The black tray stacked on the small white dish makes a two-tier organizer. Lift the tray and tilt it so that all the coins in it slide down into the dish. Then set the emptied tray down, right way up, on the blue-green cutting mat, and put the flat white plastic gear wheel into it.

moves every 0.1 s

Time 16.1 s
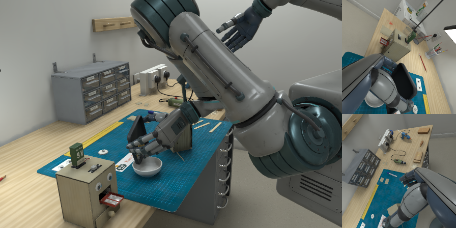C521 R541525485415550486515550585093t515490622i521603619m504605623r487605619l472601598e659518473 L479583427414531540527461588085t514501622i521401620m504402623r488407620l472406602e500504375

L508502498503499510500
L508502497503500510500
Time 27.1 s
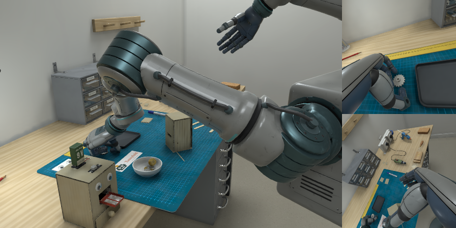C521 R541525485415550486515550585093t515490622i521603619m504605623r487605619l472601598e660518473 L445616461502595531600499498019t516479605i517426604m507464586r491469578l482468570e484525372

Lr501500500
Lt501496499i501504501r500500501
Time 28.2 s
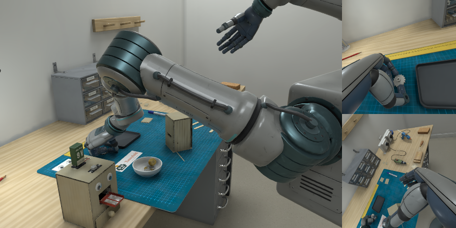C521 R541525485415550486515550585093t515490622i521603619m504605623r487605619l472601598e660518473 L445616461501595531600499498011t517474604i518432605m506464587r491469578l481468570e484525372

L500500500t501495498i501505498m500502496
L500494500t500496499m500502496r500501496l502501496
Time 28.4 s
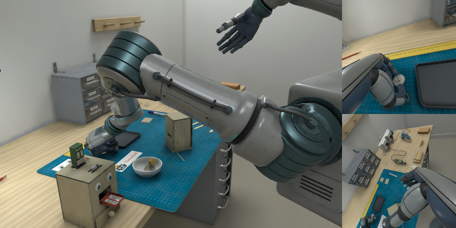C521 R541525485415550486515550585093t515490622i521603619m504605623r487605619l472601598e660518473 L445616461502595531600499498009t517473604i518433604m506465584r492469576l482468568e484525371

L500488500t500496499i501505499m500502496r500501496l501501496
L500484500t500498499i501503499m500502496r500501496
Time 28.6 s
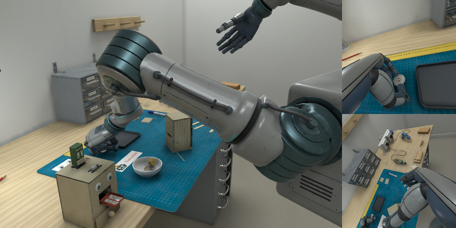C521 R541525485415550486515550585093t515490622i521603619m504605623r487605619l472601598e660518473 L445614461502595531600499498008t518473604i518433605m506466582r492470574l483469565e484524371

L500484500t500498499i500503499m500501496r500501496l501500497
L500490500r500501496
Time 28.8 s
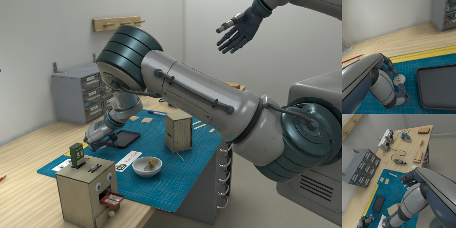C521 R541525485415550486515550585093t515490622i521603619m504605623r487605619l472601598e660518473 L445611461502595531600499498007t518473604i518433605m506467579r492471572l483470563e485522370

Lm500500498r500500497
L500500500
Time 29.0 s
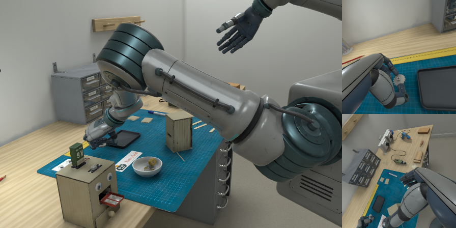C521 R541525485415550486515550585093t515490622i521603619m504605623r487605619l472601598e660518473 L445610461502595531600499498007t518472604i518433605m507467578r492471570l483469562e485522369

hold
L501499501
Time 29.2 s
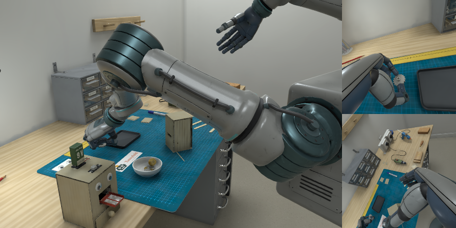C521 R541525485415550486515550585093t515490622i521603619m504605623r487605619l472601598e660518473 L445610461502595531600499498007t518472604i518433605m507467577r492471570l483469562e485522369

L504495507500499499500
L508491515500497498500
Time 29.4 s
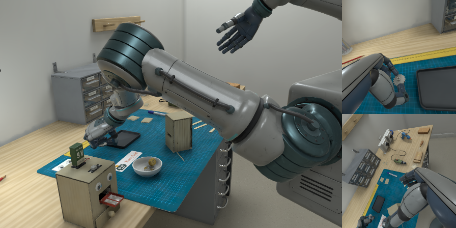C521 R541525485415550486515550585093t515490622i521603619m504605623r487605619l472601598e660518473 L446609462502595531600498499007t518472604i518433605m507467577r492471570l483469562e485522370

L512491525501496497500
L516494531501495495500
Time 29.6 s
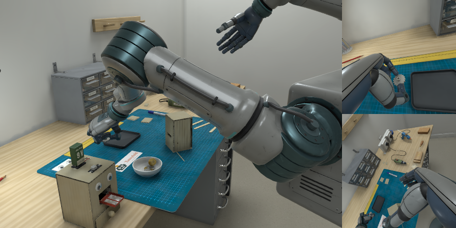C521 R541525485415550486515550585093t515490622i521603619m504605623r487605619l472601598e660518473 L447607465503595532600497501007t518472604i518433605m507467577r492471570l483469562e487521374

L517498533501494495500i501504498m500500499r500500498
L516502530500494495500t499498499i501505498m500500498r500500497
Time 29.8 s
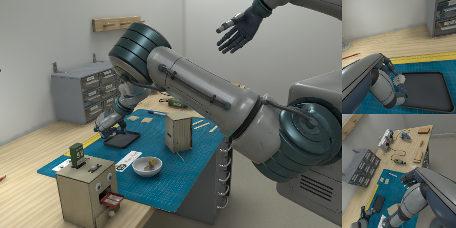C521 R541525485415550486515550585093t515490622i521603619m504605623r487605619l472601598e659518473 L452606474506594533599492506007t518472604i518433605m507467577r492471570l483469562e489523381

L513507525500495495500t499497499i501506498m500500497l500500499
L511511520501496496500i501506497m500500496r500501496l500500498
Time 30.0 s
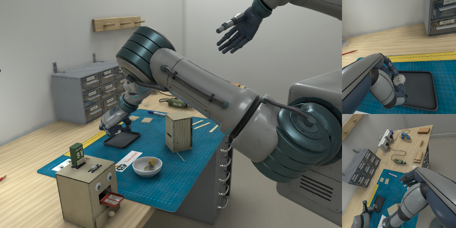C521 R541525485415550486515550585093t515490622i521603619m504605623r487605619l472601598e659518473 L455608480508594533599488510007t518472604i518433605m507467576r492471569l483469561e490525386

L506514513501497498500t499496498i501507497m500501496r500501496l501500497
L503514507t500496498i501506497m500500496r500500496
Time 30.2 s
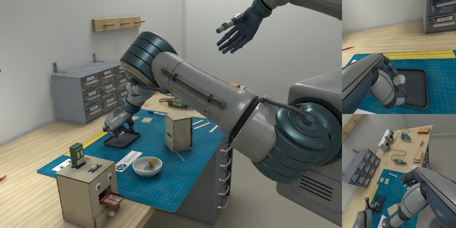C521 R541525485415550486515550585093t515490622i521603619m504605623r487605619l472601598e659518473 L457611483509594533598486512007t517473604i518433605m507467573r492471567l483469559e491527390

L501512503t500498499i501504499m500500498
L500510501m500500501r499499499l500500502
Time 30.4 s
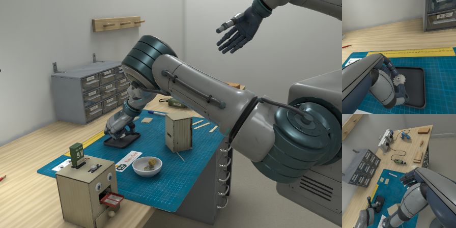C521 R541525485415550486515550585093t515490622i521603619m504605623r487605619l472601598e660518473 L458613484509594534598486512007t518473604i518433605m507467571r493471565l483469558e491529391

Lt499499499m500500504r499499501l500500503
Li500504498l500500504
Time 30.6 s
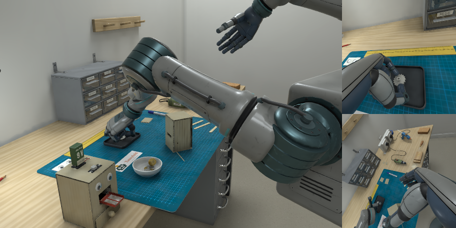C521 R541525485415550486515550585093t515490622i521603619m504605623r487605619l472601598e660518473 L457615484509594534598486512007t518473604i518433605m507467572r492471566l483469558e491530392

L500501499m500499503r500500501
hold
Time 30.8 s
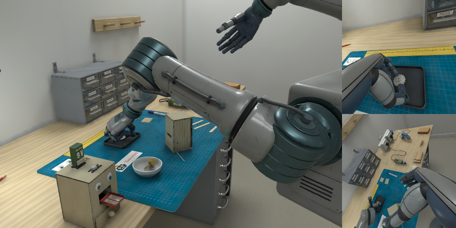C521 R541525485415550486515550585093t515490622i521603619m504605623r487605619l472601598e660518473 L457615484509594534598486512007t517473605i518433605m507467575r492470568l483470560e491530391

Lt500499499i501503499
L500500500t500499500i500501500l500499500
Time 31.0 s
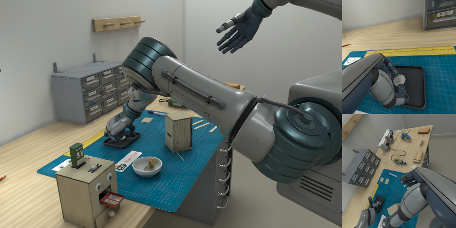C521 R541525485415550486515550585093t515490622i521603619m504605623r487605619l472601598e660518473 L457615484509594534598486512008t517473605i518433605m507467575r492471568l483470561e491530391

Lt500501500i500499500m500501499l500500499
Lt499504500i499496500
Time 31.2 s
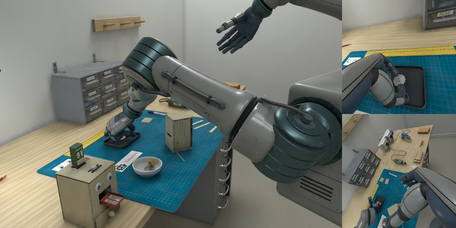C521 R541525485415550486515550585093t515490622i521603619m504605623r487605619l472601598e660518473 L457615484509594534598486512008t517473605i518433605m507467575r492471568l482469560e491530391

Lt499506501i499494500
Lt499506501i499492500m500499505r500500503l500500502
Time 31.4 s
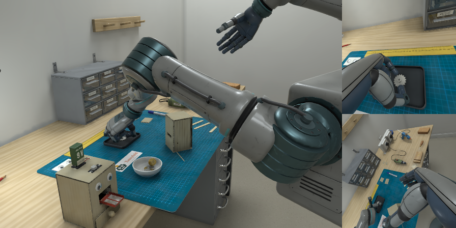C521 R541525485415550486515550585093t515490622i521603619m504605623r487605619l472601598e660518473 L457615484509594534598486512012t517476605i517430605m507468575r492471568l482470560e491530391

Lm500497509r499499507l501500505
Lt500501500m500497509l500499508
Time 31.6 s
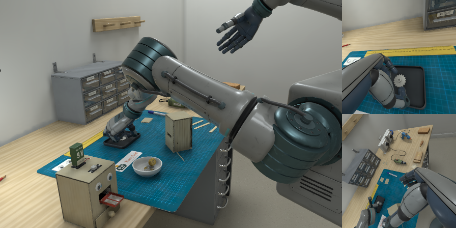C521 R541525485415550486515550585093t515490622i521603619m504605623r487605619l472601598e660518473 L457615484509594534598486512018t516479606i517426605m507467579r492471571l482470562e491530391

L500499500m500497507r499498506l500498507
L500490499r500499503l500498505
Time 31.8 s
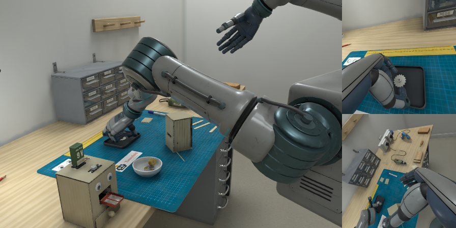C521 R541525485415550486515550585093t515490622i521603619m504605623r487605619l472601598e660518473 L457615484509594534598486512020t517480605i517425605m507465584r491470575l482469567e491530391

L501478498r500499502
L504465496500499503500m500500501r500500501l500499502
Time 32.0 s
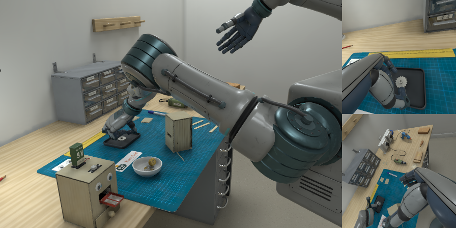C521 R541525485415550486515550585093t515490622i521603619m504605623r487605619l472601598e660518473 L457610483509594534598486513020t517479605i517424605m507464586r491469577l482468568e491527390

L508456492499498507500r500500501l500500502
L512452487499497509500l500500502
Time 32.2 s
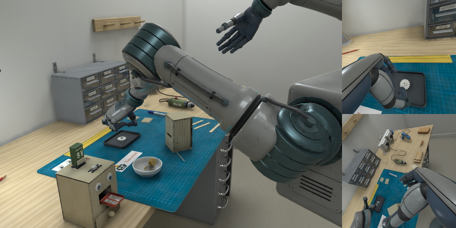C521 R541525485415550486515550585093t515490622i521603619m504605623r487605619l472601598e660518473 L459601482504594534599491514020t517479605i517424605m507464586r491469578l482468569e493521388

L515452482499497509500
L515461481498498507500
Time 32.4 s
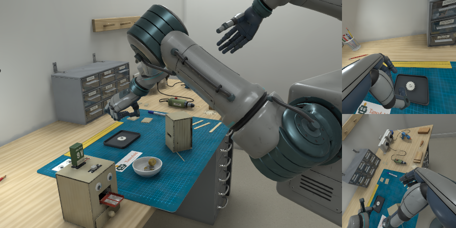C521 R541525485415550486515550585093t515490622i521603619m504605623r487605619l472601598e660518473 L462590478496594533599498516020t517479605i517424605m507464586r491469579l482468570e496513384

L513471484498498505500
L507485490499499503500
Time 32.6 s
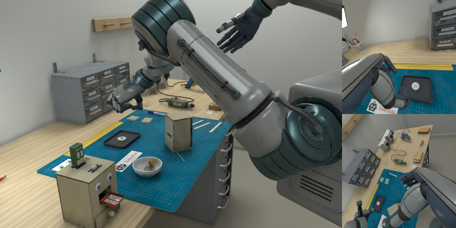C521 R541525485415550486515550585093t515490622i521603619m504605623r487605619l472601598e660518473 L464584474492594532598502517020t517479605i517424605m507464586r491469579l482468570e499508381

hold
L499500500
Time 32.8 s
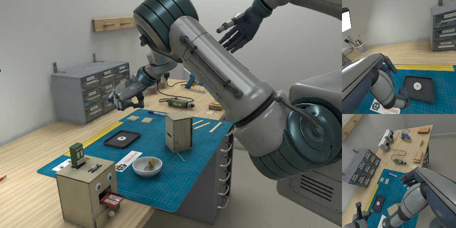C521 R541525485415550486515550585093t515490622i521603619m504605623r487605619l472601598e660518473 L465582473491594532598503518020t517479605i517424605m507464586r491469579l482468570e499507380

hold
hold
